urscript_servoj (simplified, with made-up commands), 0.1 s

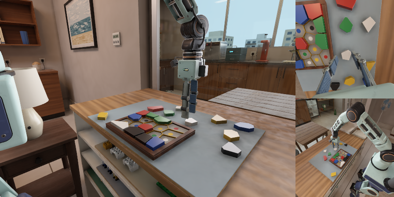R joints -10 51 -18 93 22 40 60, 567 -25 66, 0 0 -100, 98 21 0, 54. Torso joints 416. Base. Camera 105 -328 271, 62 73 -29, 76 -66 -2
servoj([-0.1794, 0.8863, -0.3165, 1.6185, 0.3830, 0.6989, 1.0397])
rq_move(155)
set_torso([0.416])
set_base([0.000, 0.000, 0.0000])

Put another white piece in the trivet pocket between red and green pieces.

servoj([-0.1793, 0.9068, -0.3292, 1.5848, 0.4013, 0.7151, 1.0893])
